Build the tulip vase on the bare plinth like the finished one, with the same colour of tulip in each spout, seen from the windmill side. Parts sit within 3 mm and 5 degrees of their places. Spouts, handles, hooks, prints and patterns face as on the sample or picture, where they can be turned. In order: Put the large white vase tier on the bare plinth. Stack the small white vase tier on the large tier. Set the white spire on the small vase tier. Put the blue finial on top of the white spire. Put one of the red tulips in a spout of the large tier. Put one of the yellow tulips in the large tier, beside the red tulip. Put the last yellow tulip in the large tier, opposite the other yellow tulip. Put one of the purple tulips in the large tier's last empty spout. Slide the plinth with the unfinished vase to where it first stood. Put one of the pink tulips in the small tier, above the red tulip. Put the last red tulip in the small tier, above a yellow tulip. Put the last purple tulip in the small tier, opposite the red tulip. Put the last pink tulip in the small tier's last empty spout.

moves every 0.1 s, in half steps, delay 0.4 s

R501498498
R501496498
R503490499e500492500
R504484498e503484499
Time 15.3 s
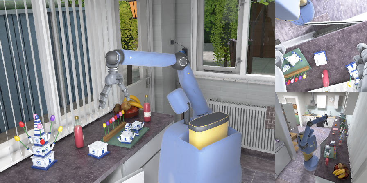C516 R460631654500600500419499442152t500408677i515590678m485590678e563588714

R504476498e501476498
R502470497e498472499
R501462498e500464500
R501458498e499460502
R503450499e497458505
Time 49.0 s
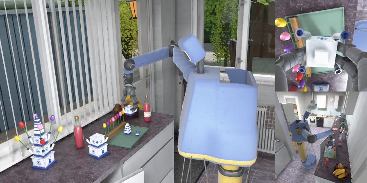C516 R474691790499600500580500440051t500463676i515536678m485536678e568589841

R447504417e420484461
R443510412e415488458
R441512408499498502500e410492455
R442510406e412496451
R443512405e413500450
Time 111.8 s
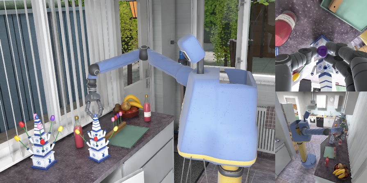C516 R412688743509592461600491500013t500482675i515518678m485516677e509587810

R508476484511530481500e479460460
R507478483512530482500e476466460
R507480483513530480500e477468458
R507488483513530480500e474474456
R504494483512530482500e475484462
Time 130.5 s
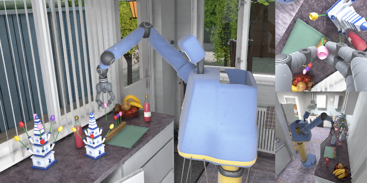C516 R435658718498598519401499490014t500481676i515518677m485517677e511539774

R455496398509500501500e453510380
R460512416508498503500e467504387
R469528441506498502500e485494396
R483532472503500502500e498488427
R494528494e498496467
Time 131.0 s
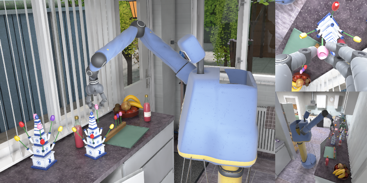C516 R425652693498597525401500490014t500481676i515518677m485517677e498535742

R501516506e495504497
hold
R502500501
hold
hold
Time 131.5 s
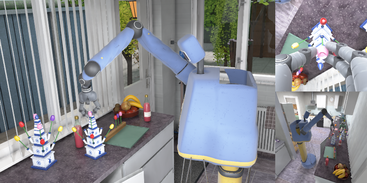C516 R416658677497595531401501490014t500481676i515518677m485517677e494533719

hold
R502506501
R499514504
R501520506499500497500
R501522506
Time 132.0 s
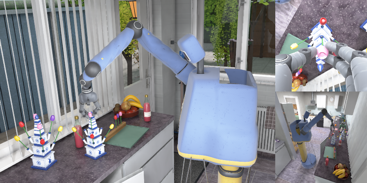C516 R416660678497595530401500490014t500481676i515518677m485517677e494533720

R501520506
R502520504
R502520504
R502522504
R501524506e488516504
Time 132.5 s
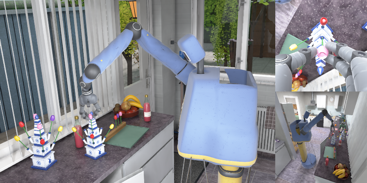C516 R416664680498595530401501490014t500481676i515518677m485517677e492536722

R500528507e488518504
R501522506
R502512501
hold
hold
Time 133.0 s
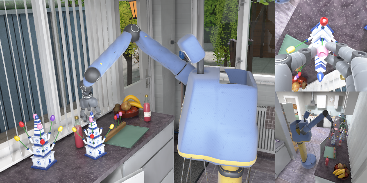C516 R416670682498595530401501490014t500481676i515518677m485517677e489539724

hold
R501498498t500506498i500495499m500496499
R501500498t500501500i500499500m500499500
Rt500499500i500501500m500501500
R502494497t500497500i500503500m500503500
R503484492t500496500i500504500m500504500
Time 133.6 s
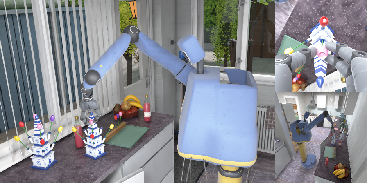C516 R416674683498595530401501490014t500481676i515518677m485517677e488541724

R502474489t500492500i500508500m500510500
R503462488t500492500i500509500m500510500
R507454493t500494500e516478494
R512450518499500502500e526472519
R519448547496500502500i500501500e535470552
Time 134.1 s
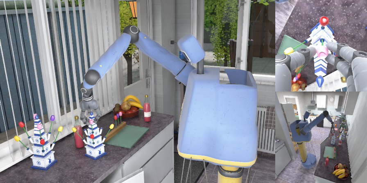C516 R416673683498595530401501490021t500477676i515521678m485520678e489541724

R525454574495500504500t500499500e543474579
R528458591495500504500e549476593
R531466598493500503500e552480599
R529470597493500503500e554484599
R531478595495500504500e554492596
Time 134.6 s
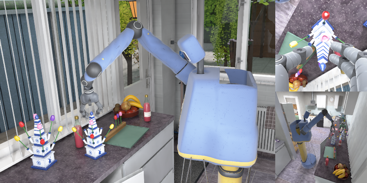C516 R418661686497596529401500490038t500469676i515530678m485530678e496533729

R531484598495500504500e555498597
R531494598495500504500e555506597
R532502600495500504500e555514597
R530512599495498504500e552520595
R529522597495500504500e549526593
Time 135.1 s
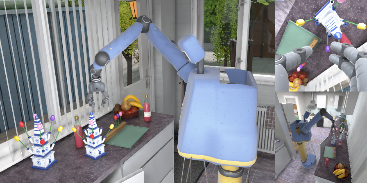C516 R425653712493597523401495489039t500469676i515530678m485530678e511527756

R528534591495500504500e545534588
R529542589495500504500e544540585
R527550585497500505500e541544583
R526556580497500505500e536554584
R526562577496498502500e529586601
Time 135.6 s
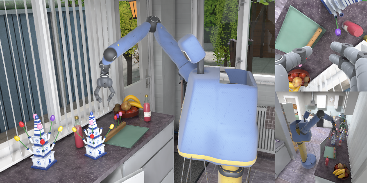C516 R433656740489598517401490489039t500469676i515530678m485530678e527531782

R525566574496498502500e529622618
R525570574495500504500e533634616
R524570576497500505500e542612593
R524568572497500505500e544598575
R523566566498500503500e544598568
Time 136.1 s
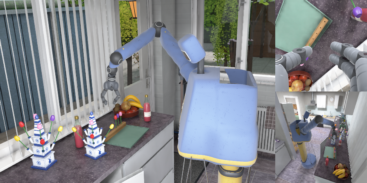C516 R440670763485598512402487489039t500469676i515530678m485530678e538545805

R518562560498500503500
R514558550498500503500e536572543
R508542532e522562532
R503526514e510548521
R502512501500500500500e503526509
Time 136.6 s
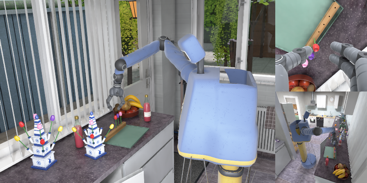C516 R445690783482598508402483489039t500469676i515530678m485530678e548574829

R501500498
hold
hold
R501508496
R499522494
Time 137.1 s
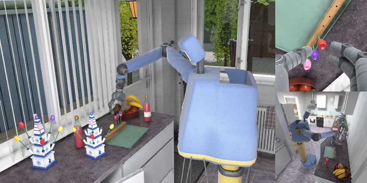C516 R447701792481598507402482490039t500469676i515530678m485530678e553586836

R495538497
R492546497t500504500i500496500m500496500
R494540498t500511500i500488500m500489500e492536509
R497524498499498502500t500511500m500489500e497530508
R501510498t500501500i500499500m500499500
